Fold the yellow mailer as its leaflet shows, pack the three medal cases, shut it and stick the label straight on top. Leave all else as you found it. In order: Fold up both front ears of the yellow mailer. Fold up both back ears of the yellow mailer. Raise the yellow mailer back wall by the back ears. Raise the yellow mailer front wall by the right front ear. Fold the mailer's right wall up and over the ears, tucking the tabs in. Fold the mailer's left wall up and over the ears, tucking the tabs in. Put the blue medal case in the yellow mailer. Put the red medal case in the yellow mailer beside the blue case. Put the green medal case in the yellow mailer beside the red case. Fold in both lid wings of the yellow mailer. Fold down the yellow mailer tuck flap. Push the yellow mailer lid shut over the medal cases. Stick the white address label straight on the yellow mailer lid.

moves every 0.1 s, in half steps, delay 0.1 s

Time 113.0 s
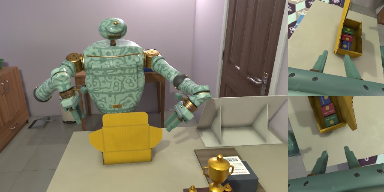C521 R426627489529596502501502400044e364608536 L523632480429570494491500600044e551602555

R549500424496490492500
R539502435496492492500
R522502459497496495500
hold
hold
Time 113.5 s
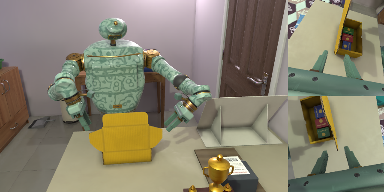C521 R437626473534594504509501400044e386603529 L523632480430571494491500600044e551603555

hold
hold
R500500500
R504508501 L494504500
R514530503 L478522497500502500500
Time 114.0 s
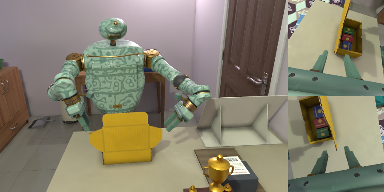C521 R437627473534594503508500400044e386604529 L522632480430571494491500600044e551603555

R522552503 L463538496
R522556503 L461542495
R518544504 L470534496
R509522503 L484516499
hold
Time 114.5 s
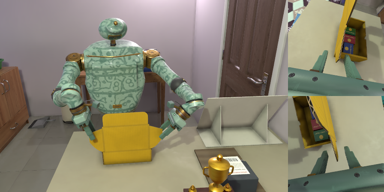C521 R442638473534594503508500400044e389610531 L515641479429571494492499600044e547607554

hold
R500498500498500499460 L499500502500500500460
R500498500500500500460 L499500502500500500460
R499498502500500500474 L499498502498500499477
hold
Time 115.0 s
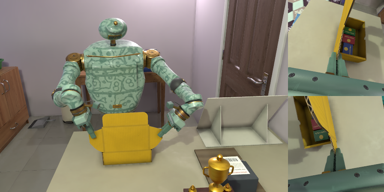C521 R442639473534594503508500400002e390611531 L514642479429571494491500600003e547608554

hold
hold
R499498502500506500500 L501498503501496498500
R499498508500520500500 L500498506501480498500
R500498513500534500500e484526511 L498500512500466500500
R501498517500538500500e481526513 L499500516500462500500
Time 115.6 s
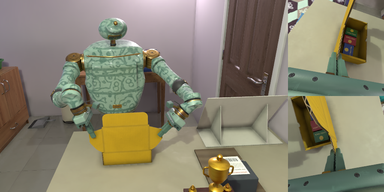C521 R442639474534594499498500400002e388612532 L514642480431571487482500598002e550611557

R501498515500536500500e482520511 L497498516500462500500
R501500511500530500500 L496498513500462500500
R501500509500524500500 L496500513502462501500
R501498509500520500500 L494498513502462501500
R501498509500522500500 L494498513500462500500
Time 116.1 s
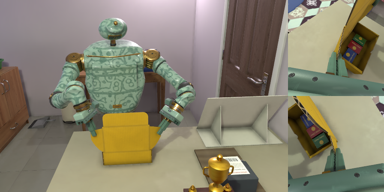C521 R443639477533594489471500404002e384617534 L513642483439570463448500585002e561620571

R503500509500530500500 L492500512501460498500
R504500512500536500500 L492500510501464498500
R504500514500538500500 L493500508502472501500
R504500512502536501500 L496500507502478501500
R506500508502528501500 L496498505503480499500
